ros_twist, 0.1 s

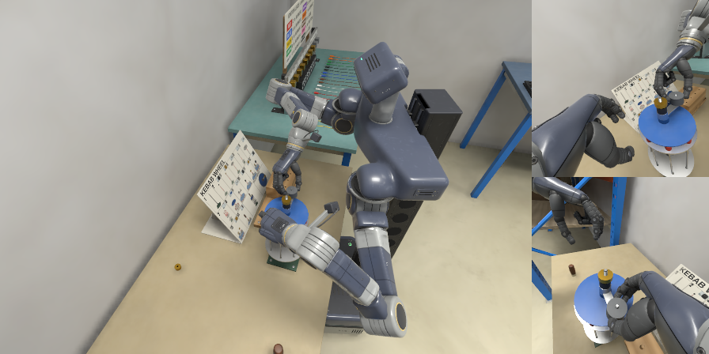R 299 106 1039, -24 41 -88, 87 50 -1, 31, tips 16 23 124, 24 69 125, 7 68 125, -10 43 56, -22 42 51. L 333 292 1090, 0 -42 -91, -79 55 -25, 50, tips 14 -14 124, 24 -79 126, 6 -80 125, -10 -40 66, -21 -39 60. Base. Camera 319 757 1753, 7 -71 -71, -100 -6 -4

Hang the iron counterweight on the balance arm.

right_twist: {linear: {x: 0.001, y: 0.002, z: -0.022}, angular: {x: 0.00, y: 0.00, z: 0.00}}
right_gripper: {position: 0.016}
right_thumb: {thumb_x: 0.000, thumb_y: 0.000, thumb_z: 0.000}
right_index: {index_x: 0.000, index_y: 0.000, index_z: 0.000}
right_middle: {middle_x: 0.000, middle_y: 0.000, middle_z: 0.000}
right_ring: {ring_x: 0.000, ring_y: 0.000, ring_z: 0.000}
right_little: {little_x: 0.000, little_y: 0.000, little_z: 0.000}
left_twist: {linear: {x: 0.000, y: 0.000, z: 0.000}, angular: {x: 0.00, y: 0.00, z: 0.00}}
left_gripper: {position: 0.050}
left_thumb: {thumb_x: 0.000, thumb_y: 0.000, thumb_z: 0.000}
left_index: {index_x: 0.000, index_y: 0.000, index_z: 0.000}
left_middle: {middle_x: 0.000, middle_y: 0.000, middle_z: 0.000}
left_ring: {ring_x: 0.000, ring_y: 0.000, ring_z: 0.000}
left_little: {little_x: 0.000, little_y: 0.000, little_z: 0.000}
cmd_vel: {linear: {x: 0.000, y: 0.000}, angular: {z: 0.00}}
